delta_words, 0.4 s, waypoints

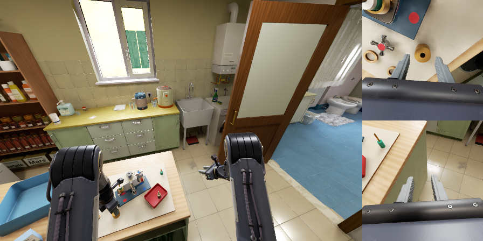R 144 682 522, -51 64 57, 75 0 67, 34. L -368 754 321, 0 100 0, 83 0 -55, 49. Base. Camera 822, 0 51 86, 100 0 0

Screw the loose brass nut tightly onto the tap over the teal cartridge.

R right 0 L right 1 down 43 away 1 tipaway 0 B500500500
